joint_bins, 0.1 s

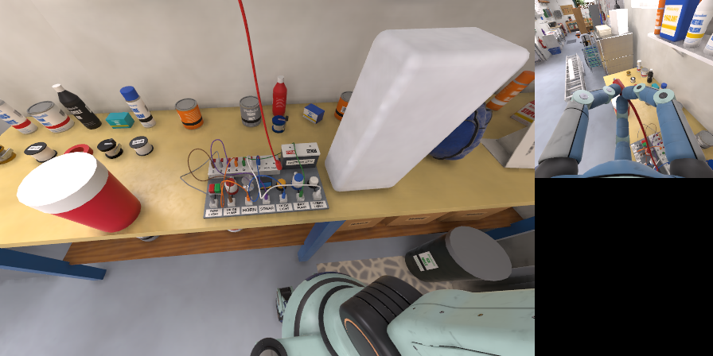R joints -22 -12 57 50 71 87, 286 297 820, 32 92 -22, 73 -39 -56, 4, tips 0 -14 147, 8 2 140, -8 1 141. Torso joints 317. Base. Head -5 55. Camera 41 204 639, 57 -5 -82, -9 -100 0

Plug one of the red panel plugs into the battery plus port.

128 128 128 128 128 128 1 128 128 128 128 128 128 128 128 128 128 130 140 128 128 128
